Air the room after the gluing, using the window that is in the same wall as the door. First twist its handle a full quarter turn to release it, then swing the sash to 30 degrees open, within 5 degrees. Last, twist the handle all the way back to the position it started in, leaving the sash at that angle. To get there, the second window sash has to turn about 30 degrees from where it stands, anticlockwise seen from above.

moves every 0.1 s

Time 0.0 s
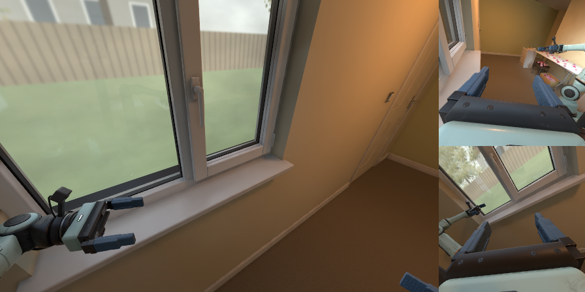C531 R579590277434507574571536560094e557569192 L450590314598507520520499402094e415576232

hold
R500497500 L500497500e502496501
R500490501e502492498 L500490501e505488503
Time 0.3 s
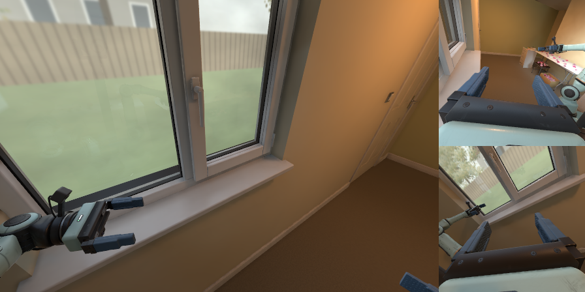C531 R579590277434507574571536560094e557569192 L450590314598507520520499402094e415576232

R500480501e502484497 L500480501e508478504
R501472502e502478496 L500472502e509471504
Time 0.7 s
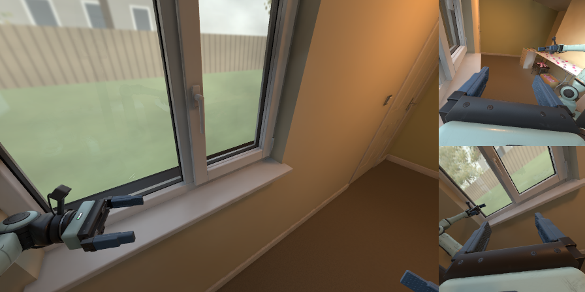C531 R579588277434507574571536560094e558570191 L450588315598507520520500402094e417575233

R500472501e500475500 L500471501e507469504
R500475500e499475501 L500475500e507470504
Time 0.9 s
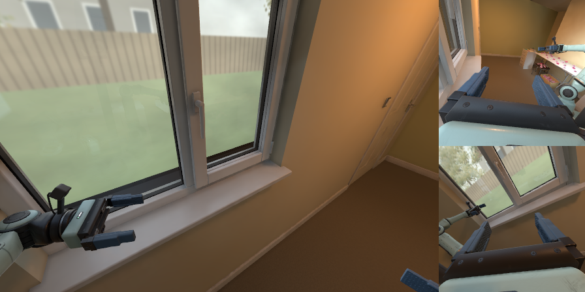C531 R579588277434506575571536560094e558570191 L450588315598507520520500402094e419573234

R500481499499500500500e499476502 L500482499499500500500e508471504
R500490498e498483501 L500490498e507477503
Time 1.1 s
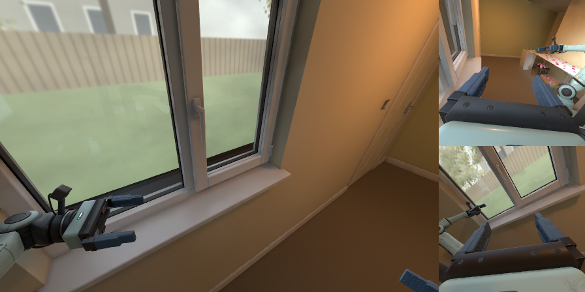C531 R579588278434506575571536560094e558570191 L450588315598506520520500402094e420573235

Le505487502
hold
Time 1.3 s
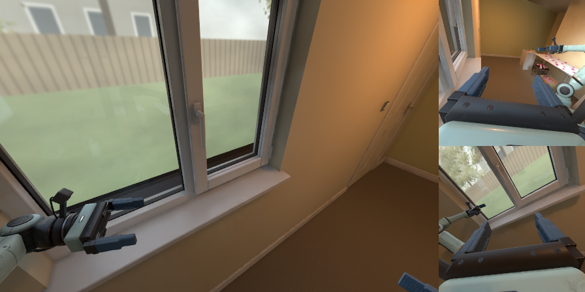C531 R579591277434507575571536560094e557572191 L450591314598507520520499402094e421574234

hold
hold
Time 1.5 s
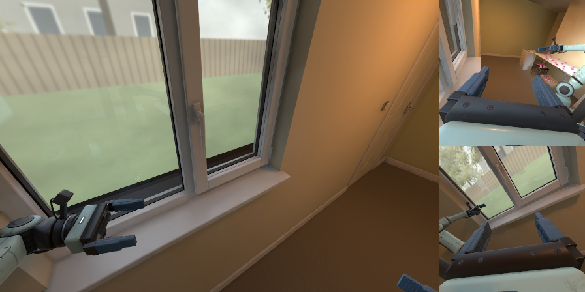C531 R579592277434507575571536560094e557572191 L450592314598507520520499402094e421574235

hold
R489496511500501499500
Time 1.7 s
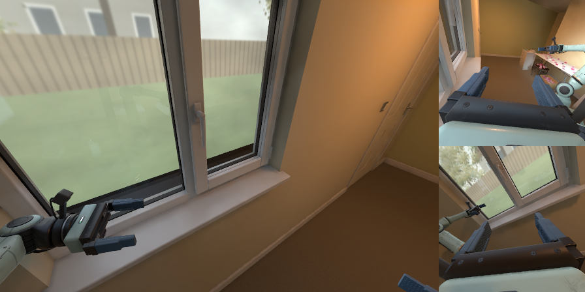C531 R579591277434507575571536560094e557572192 L450591315598507520520499402094e421574235

R477492520501502498495
R460487529502504497500
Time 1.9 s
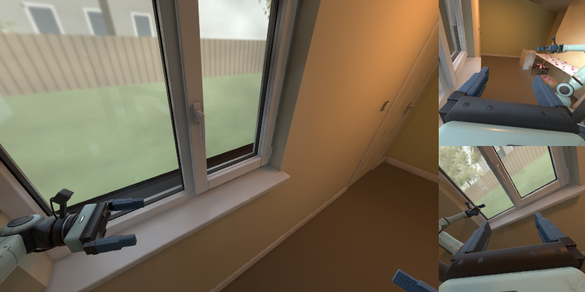C531 R575590279434507575572535560092e556573190 L450591315598507520520499402094e421574235

R450484537502505497494
R444483543502506497500
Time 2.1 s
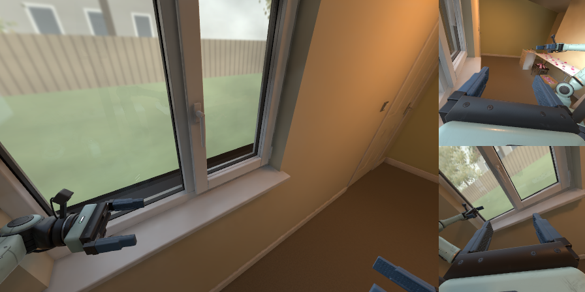C531 R568588286437507577574533558086e553573188 L450591315598507520520499402094e421574235

R443483547502507496497 L500500501
R443483547503507496500
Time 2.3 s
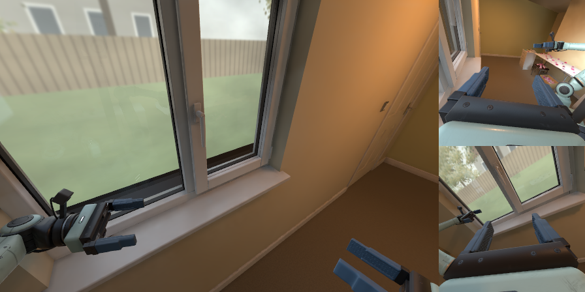C531 R558585294440508579577531556083e550573186 L450591315598507520520499402094e421574235

R443483547503507495496
R444483548503507495500
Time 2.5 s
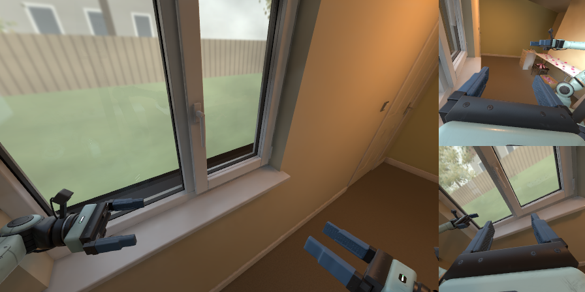C531 R551583300442508581579529554079e548573187 L450591315598507520520499402094e421574235

R444484549503508495497
R445484550503508496500e501491523
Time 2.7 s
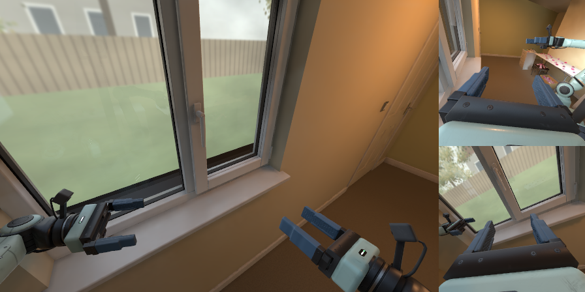C531 R539579311447509584583524550076e549572189 L450591315598507520520499402094e421574235

R445484550503508495496
R446484551503508495500
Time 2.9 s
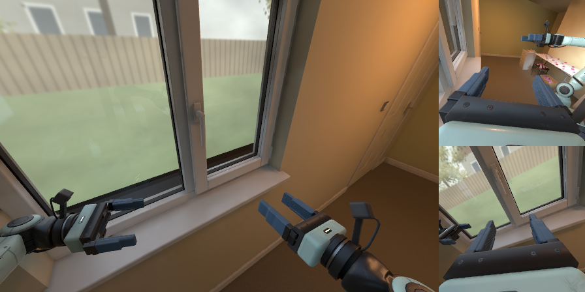C531 R531577317450509586585522547072e549570194 L450591315598507520520499402094e421574235

R447485552503508494500
R449486552503508494500
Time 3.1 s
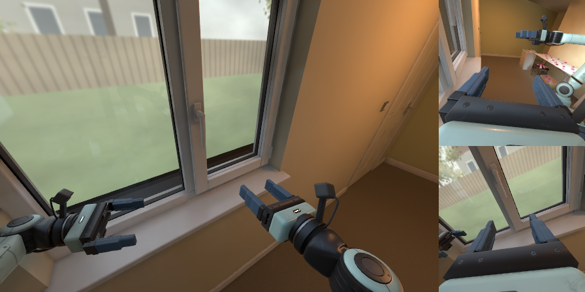C531 R520574328455509589589517543072e551568202 L450591315598507520520499402094e421574235

R452487551502508495500
R457486548502508496500
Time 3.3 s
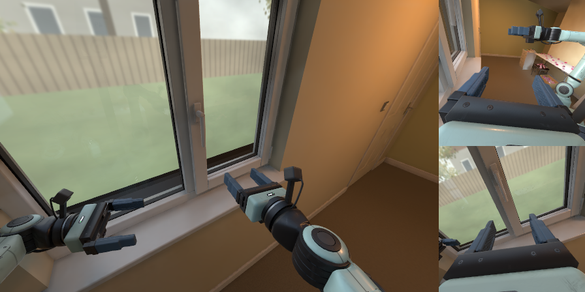C531 R511572337460510591591513539072e557567212 L450591315598507520520499402094e421574235

R461486545502507496500e546516595
R464485546503507495500e532524602
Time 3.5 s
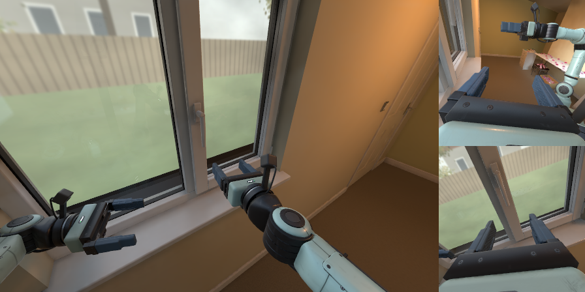C531 R504570345465510593593511534072e566569228 L450591315598507520520499402094e421574235

R459489551502508494500
R457492555502509493500
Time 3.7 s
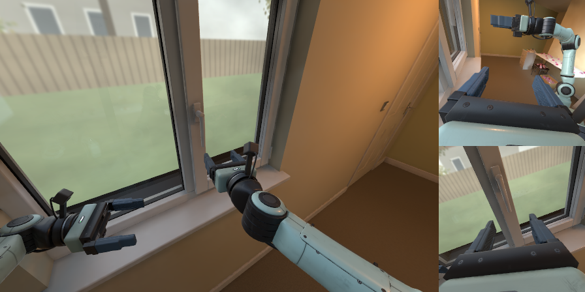C531 R498567354469510594595507531072e568573246 L450591315598507520520499402094e421574235

R461495550501508494500
R471497539501507495500
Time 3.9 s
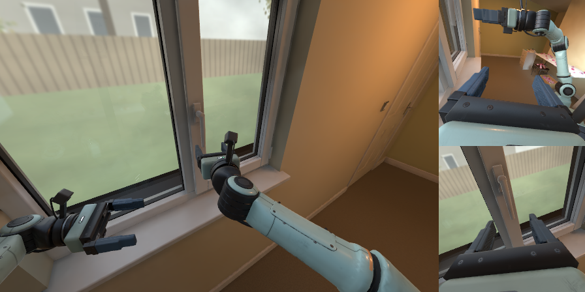C531 R491566363474511596597503526072e563578261 L450591315598507520520499402094e421574235

R484498522501504497500
hold
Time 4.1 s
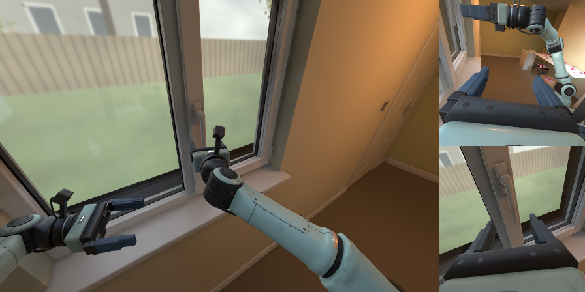C531 R487566368477511597597501523072e557581267 L450591315598507520520499402094e422574235

hold
hold
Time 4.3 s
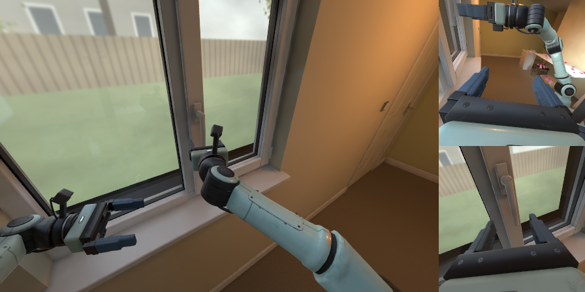C531 R487566368478511597597500522072e556581268 L450591315598507520520499402094e421574235

hold
R500506510501500500469
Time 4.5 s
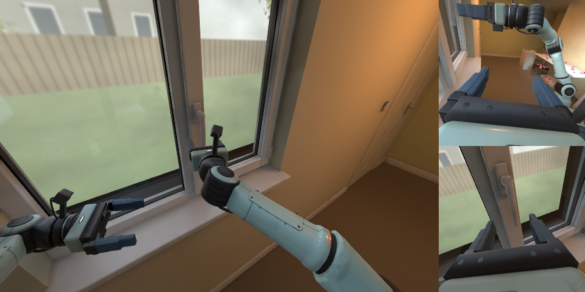C531 R487566369478511597597500522072e557581268 L450591315598507520520499402094e421574235

R500511521
R498514533
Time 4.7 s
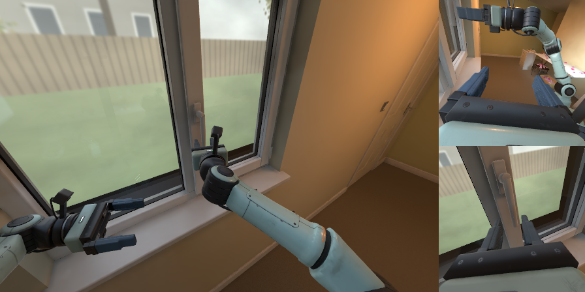C531 R487568373478510597597500522041e556582270 L450591315598507520520499402094e421574235

R496512537
R495508532
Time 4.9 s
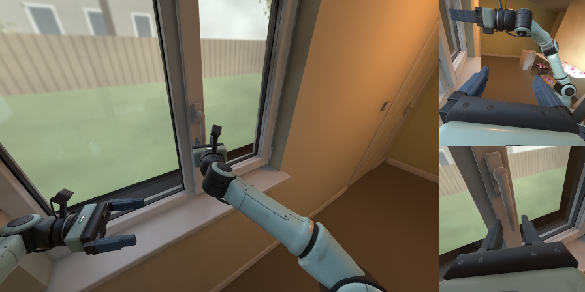C531 R486570379478510597597500522041e554585274 L450591315598507520520499402094e421574235

R496505524
R498502514
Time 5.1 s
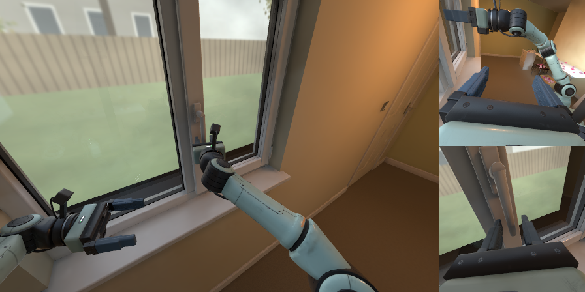C531 R485571383478510597597500522041e551587277 L450591315598507520520499402094e421574235

R498501507501500500460
hold
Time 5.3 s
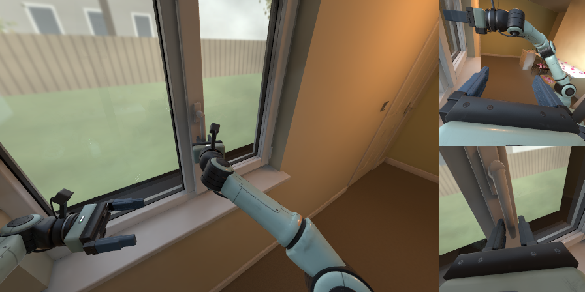C531 R485571384477510597597500523017e550588278 L450591315598507520520499402094e421574235

hold
R501500501
R502500502500500499500
R506499504503501494500
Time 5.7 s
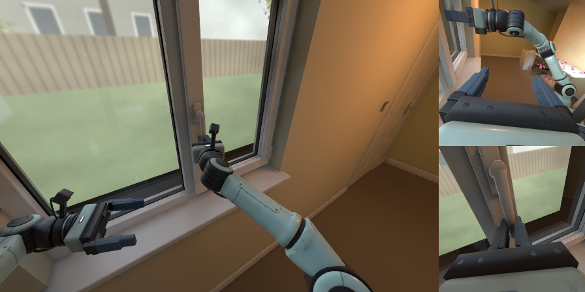C531 R485571384478510597597500523017e550588278 L450591315598507520520499402094e421574235

R511499507506501488500
R518496512511501479500
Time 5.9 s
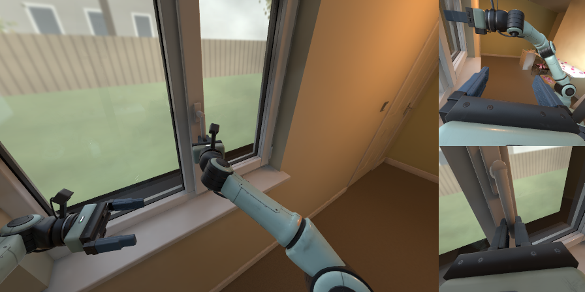C531 R485571384477509597597499523017e550588278 L450591315598507520520499402094e422574235

R525494516515502472500
R528490518517503468500
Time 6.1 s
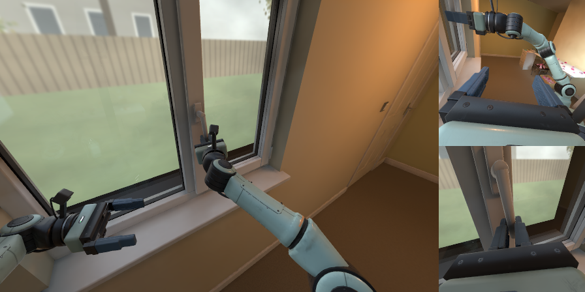C531 R488570387478504597596482522018e552588278 L450591315598507520520499402094e422574236

R529487518517504468500
R527483517517504468500
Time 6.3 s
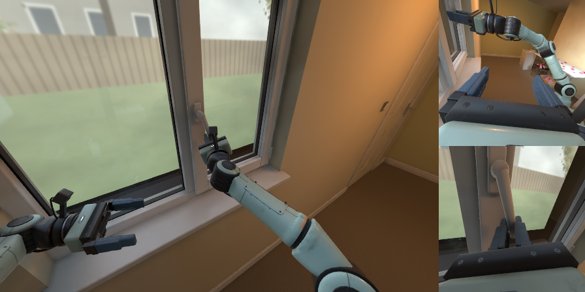C531 R492569389479498598591463519018e553588278 L450591315598507520520499402094e421574235

R526481516517505469500
R524478515517505469500
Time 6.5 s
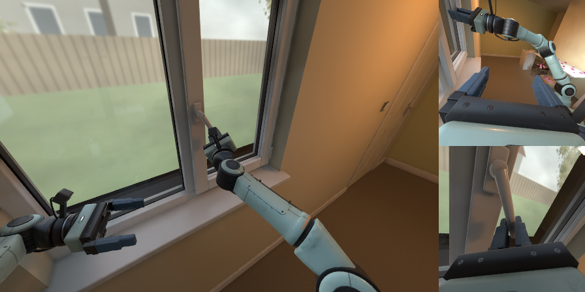C531 R495567391480494598586451515017e554588278 L450591315598507520520499402094e422574235

R522475513518505469500
R519473512518505469500
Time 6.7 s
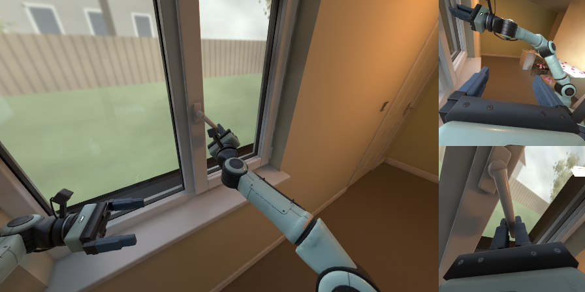C531 R499563393480487597574433506017e554588278 L450591315598507520520499402094e421574235

R517471510519505469500
R514469508519505470500
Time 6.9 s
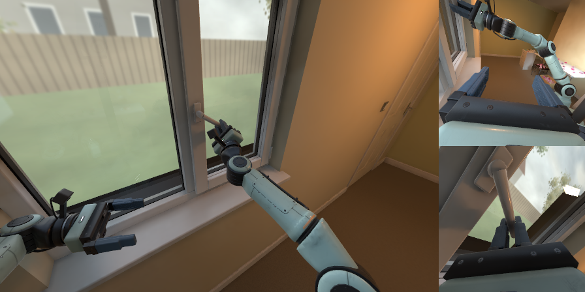C531 R501560395478481596561421498017e554589278 L450591315598507520520499402094e421574235

R512468507519505470500
R509467505519505470500
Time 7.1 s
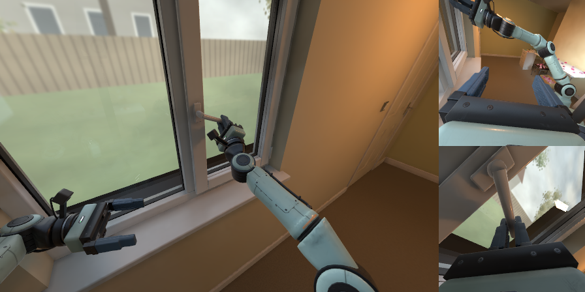C531 R503555396476475594547412489017e554589278 L450591315598507520520499402094e421574235

R507467503519505472500
R504470502517505476500
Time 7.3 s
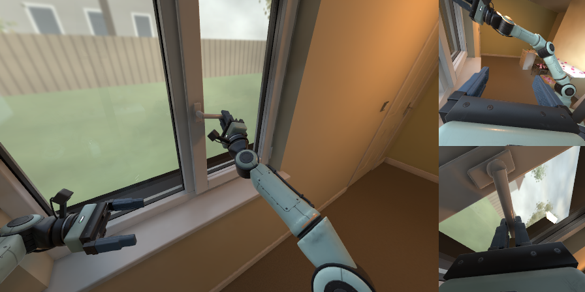C531 R504551396472470591531407479017e553590279 L450591315598507520520499402094e421574235

R503475501514504481500
R502482500510503488500
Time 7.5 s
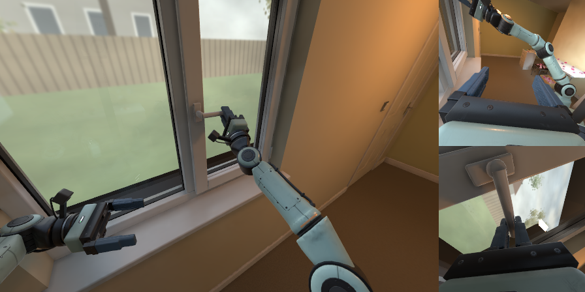C531 R504547396470466589520406471017e553591280 L450591315598507520520499402094e421574235

hold
hold
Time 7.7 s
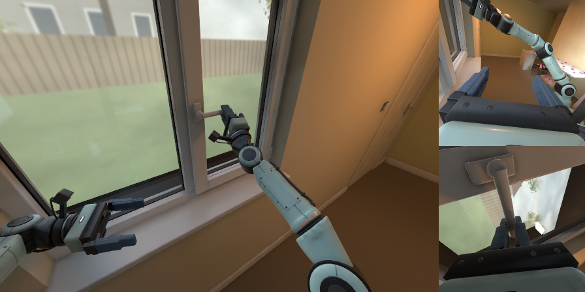C531 R504547396469465589517406469017e553591281 L450591315598507520520499402094e421574235

R502490500504502497500
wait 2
R507491494504500498500
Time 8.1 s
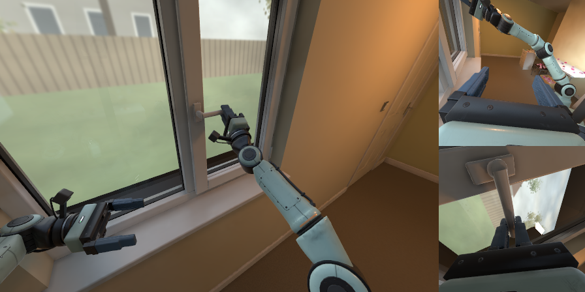C531 R504547396469466589517406469017e553591281 L450591315598507520520499402094e421574235

R513492487503496499500
R524494475502491501500
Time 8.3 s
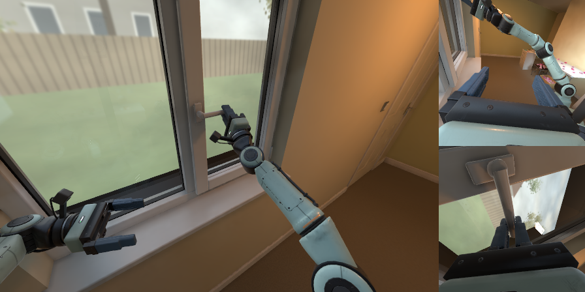C531 R505547395467466588517406470017e556591279 L450591315598507520520499402094e422574235

R534495465502487502500
R541496461502485502500
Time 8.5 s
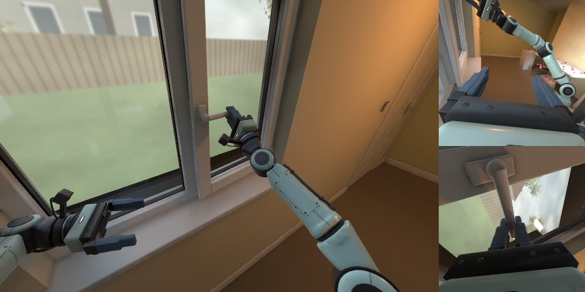C531 R510547389460465585521407471017e567592277 L450591315598507520520499402094e422574235

R543496462502484501500
R543495467502485500500
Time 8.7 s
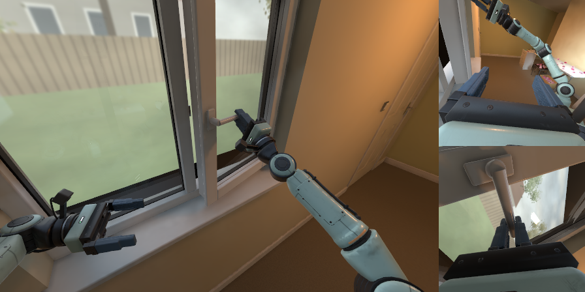C531 R516547382452464580526407473017e578596275 L450591315598507520520499402094e421574235

R543495470502485500500
R545495472502485500500
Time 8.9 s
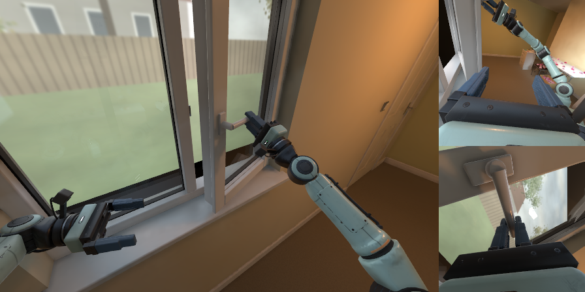C531 R524547377444464574528407476017e586601273 L450591315598507520520499402094e421574235

R546495474502485501500
R541495479502488501500
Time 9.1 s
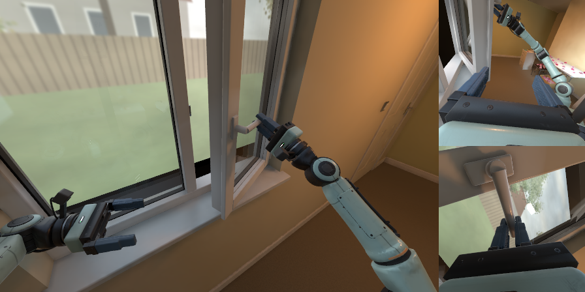C531 R531547372436463568531407479017e592606271 L450591315598507520520499402094e421574235

R532496485501491501500
R518501492496496504500
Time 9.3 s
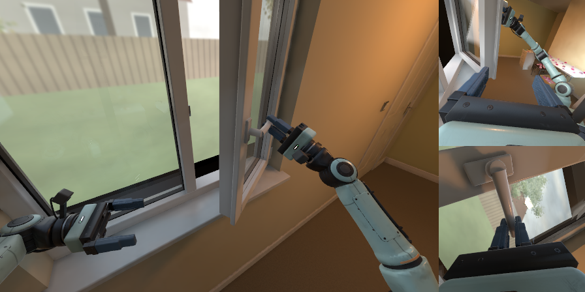C531 R537547369432463563533408481017e594609271 L450591315598507520520499402094e421574235

R507507497489499507500
R500516499480500511500
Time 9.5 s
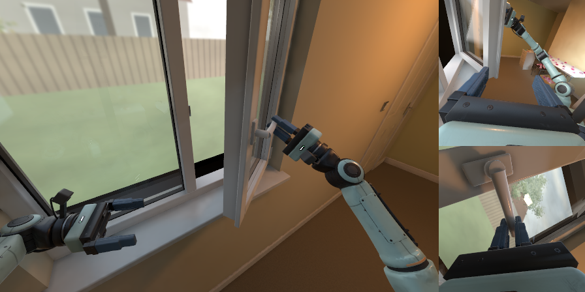C531 R540547368432463564535408484017e596609270 L450591315598507520520499402094e421574235

R497526498472498515500
R496531495468497518500
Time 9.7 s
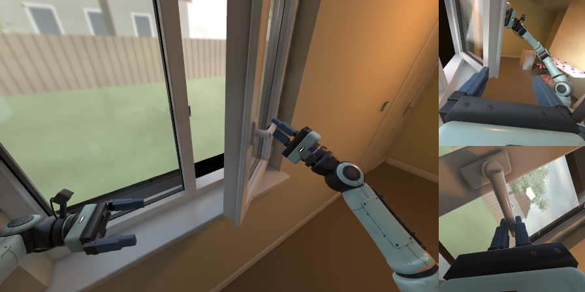C531 R540550368435466568542410495017e597606266 L450591315598507520520499402094e421574235

R494533492467497518500
R493532489466497518500
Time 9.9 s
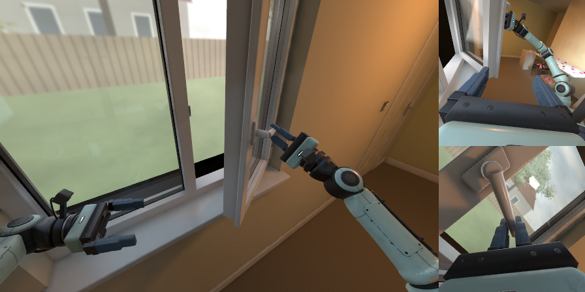C531 R539554367438472574552415511018e599602260 L450591315598507520520499402094e421574235

R491531486466497518500
R490529483467497518500
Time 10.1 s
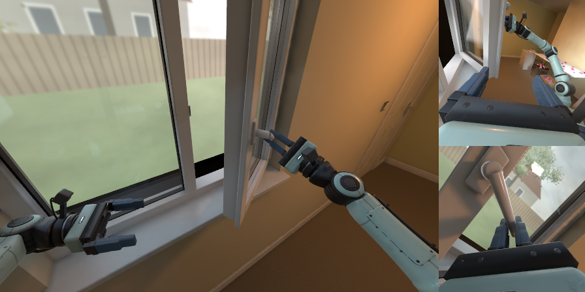C531 R538559365441479578560425526018e598597254 L450591315598507520520499402094e421574235

R488527481467497519500
R487524478468497519500
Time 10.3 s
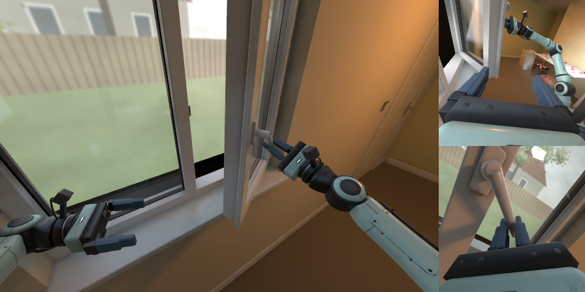C531 R537563363442487581568437538018e596591247 L450591315598507520520499402094e421574235

R485522476467497519500
R485518474468497519500
